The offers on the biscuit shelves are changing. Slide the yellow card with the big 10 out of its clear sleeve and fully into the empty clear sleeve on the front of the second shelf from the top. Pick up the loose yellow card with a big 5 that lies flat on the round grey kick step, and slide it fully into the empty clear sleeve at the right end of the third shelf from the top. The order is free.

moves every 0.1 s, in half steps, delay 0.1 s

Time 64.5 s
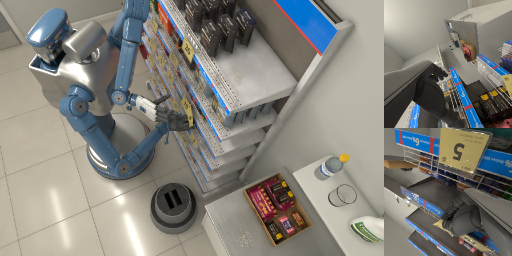C563 R510901464526409468595519525000t521557676i533572678m509576677r486561580l469559572e401921396 L486825448591520537461506592136t521516675i530352677m506351678r482350673l460353646e441729524

R502496492498506499500
R502498492
R504498493
R504498493
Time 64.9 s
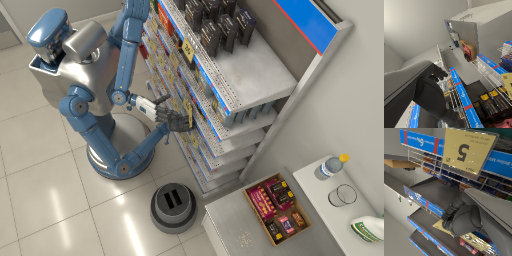C563 R511901462525409468596518522000t521557676i533572678m509576677r486561580l469559572e401921396 L486825448591520537461506592136t521516675i530352677m506351678r482350673l460353646e441729524

R505498491
R504498493
R502498496
hold
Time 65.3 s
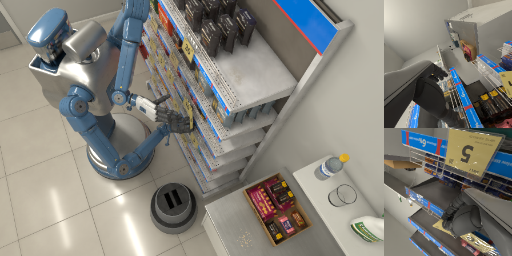C563 R512901460525409468596518522000t521557676i533572678m509576677r486561580l469559572e401920395 L486825448591520537461506592136t521516675i530352677m506351678r482350673l460353646e441729524

hold
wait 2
R495496497
R488494487
R488494458506496501500
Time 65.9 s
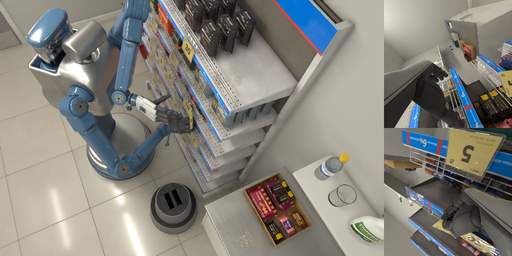C563 R512901460525409468596518522000t521557676i533572678m509576677r486561580l469559572e401920395 L486825448591520537461506592136t521516675i530352677m506351678r482350673l460353646e441729524

R492494431511492501500
R506496409511490501500e481468436
R520500403509492500500e488462440
R535506399506496501500e496466451
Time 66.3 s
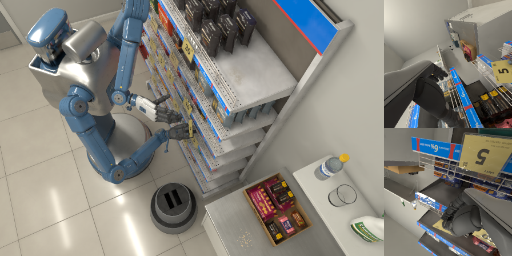C563 R512900443528412463594518528000t521557676i533572678m509576677r486561580l469559572e396916385 L486825448591520537461506592136t521516675i530352677m506351678r482350673l460353646e441729524

R542510403e501470462
R544510404e505472469
R544510404e506472474
R544510404e507474477
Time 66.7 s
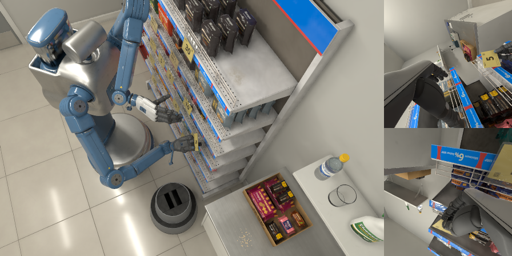C563 R521903422528412461594517530000t521557676i533572678m509576677r486561580l469559572e396910376 L486825448591520537461506592136t521516675i530352677m506351678r482350673l460353646e441729524

R544510404e510476480
R543510405e513478484
R545510406e515478488
R545510411e520480492
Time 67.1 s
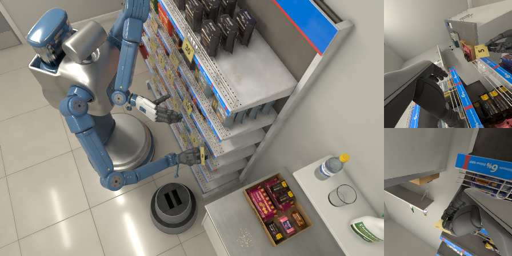C563 R529906404528412462594517529000t521557676i533572678m509576677r486561580l469559572e398904371 L486825448591520537461506592136t521516675i530352677m506351678r482350673l460353646e441729524

R545508420
R543508450
R539504477
R530502495
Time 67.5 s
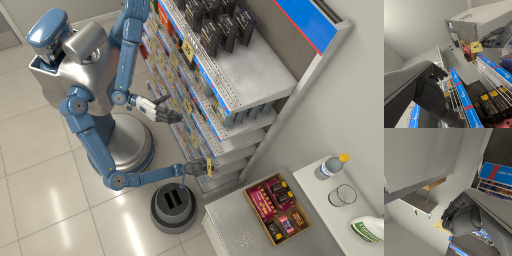C563 R540908386528412462594517530000t521557676i533572678m509576677r486561580l469559572e402901371 L486825448591520537461506592136t521516675i530352677m506351678r482350673l460353646e441729524

R521500499
R510498503
hold
hold
